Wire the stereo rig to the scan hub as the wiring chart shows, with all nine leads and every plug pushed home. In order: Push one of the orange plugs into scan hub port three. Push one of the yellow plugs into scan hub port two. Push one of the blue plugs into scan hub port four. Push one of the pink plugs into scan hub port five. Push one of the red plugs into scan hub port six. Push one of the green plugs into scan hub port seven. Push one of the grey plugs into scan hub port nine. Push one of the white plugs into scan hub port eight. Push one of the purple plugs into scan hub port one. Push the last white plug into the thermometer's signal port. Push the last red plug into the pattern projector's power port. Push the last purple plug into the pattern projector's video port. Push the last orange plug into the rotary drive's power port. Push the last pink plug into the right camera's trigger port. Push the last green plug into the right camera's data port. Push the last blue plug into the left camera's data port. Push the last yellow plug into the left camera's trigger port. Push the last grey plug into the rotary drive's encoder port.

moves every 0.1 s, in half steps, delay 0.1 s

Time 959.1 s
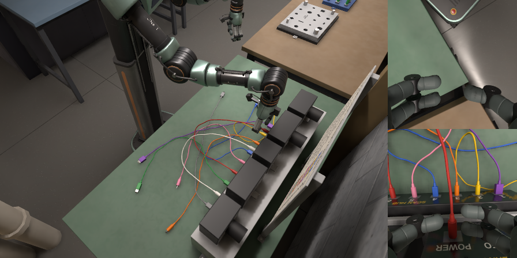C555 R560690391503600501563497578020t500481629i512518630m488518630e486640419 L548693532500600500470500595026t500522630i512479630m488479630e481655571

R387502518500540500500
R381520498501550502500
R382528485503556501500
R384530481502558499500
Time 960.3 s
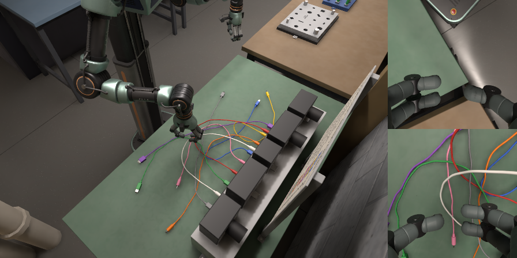C555 R487708386503600496595496469019t500482629i512518630m488518630e411647407 L548693532500600500470500595026t500522630i512479630m488479630e481655571

R388542483500556500500
R386542485499546498500
R385542483499538498500
R390540482500526500500
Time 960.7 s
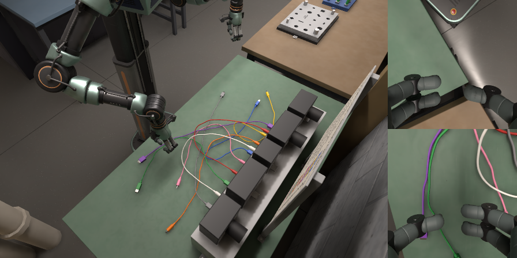C555 R463717382502600495576495436019t500482629i512518630m488518630e391629396 L548693532500600500470500595026t500522630i512479630m488479630e481655571

R403534485500514500500
R426526490
R455516494
R480506499500500500500
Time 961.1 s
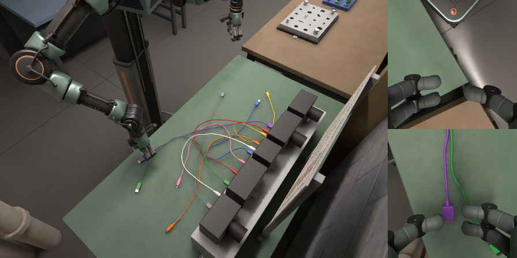C555 R444724379502600494570495428019t500482629i512518630m488518630e384614390 L548693532500600500470500595026t500522630i512479630m488479630e481655571

hold
R498498501
hold
Rt500496500i500504500m500504500
R500508500t500495500
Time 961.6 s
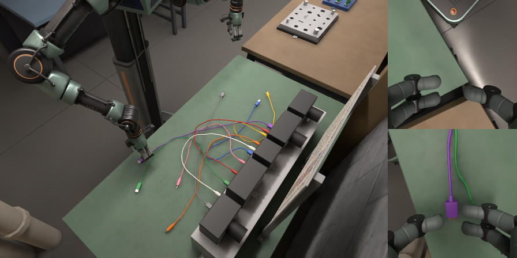C555 R442725379502600494570495428019t500482629i512518630m488518630e384612389 L548693532500600500470500595026t500522630i512479630m488479630e481655571

R499518498
R499534498
R499546498
R500542500
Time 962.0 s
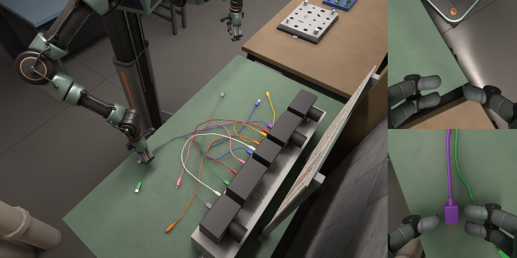C555 R442731378502600495569495428028t500477629i512522631m488522630e383618394 L548693532500600500470500595026t500522630i512479630m488479630e481655571

R501528502
R501514502
Rt500500501
hold
